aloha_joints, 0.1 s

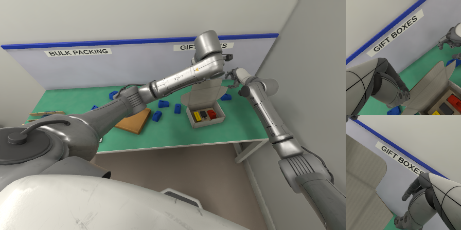R joints 42 20 -30 77 42 -34 -2, 825 -58 166, 39 34 -86, 70 50 51, 25, tips 14 22 134, 16 80 135, 7 47 80, -11 43 71. L joints 51 21 -41 102 21 -112 75, 679 89 252, -7 -5 -100, -92 -38 8, 0, tips 17 -42 134, 19 -55 136, 7 -47 74, -11 -45 66. Torso joints 665. Base. Head 20 54. Camera 126 25 699, 55 20 -81, 34 -94 0
[0.897, 0.362, -0.707, 1.777, 0.365, -1.958, 1.313, 0.00, 0.017, -0.042, 0.134, 0.019, -0.055, 0.136, 0.007, -0.047, 0.074, -0.011, -0.045, 0.066, 0.726, 0.343, -0.527, 1.340, 0.739, -0.597, -0.034, 0.24, 0.014, 0.022, 0.134, 0.016, 0.080, 0.135, 0.007, 0.047, 0.080, -0.011, 0.043, 0.071, 0.665, 0.000, 0.000, 0.000, 0.351, 0.937]

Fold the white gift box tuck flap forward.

[0.886, 0.353, -0.718, 1.800, 0.350, -1.973, 1.327, 0.00, 0.018, -0.046, 0.133, 0.019, -0.050, 0.134, 0.007, -0.047, 0.074, -0.011, -0.045, 0.066, 0.726, 0.343, -0.527, 1.339, 0.739, -0.597, -0.034, 0.24, 0.014, 0.022, 0.134, 0.016, 0.079, 0.135, 0.007, 0.047, 0.080, -0.011, 0.044, 0.071, 0.665, 0.000, 0.000, 0.000, 0.349, 0.937]
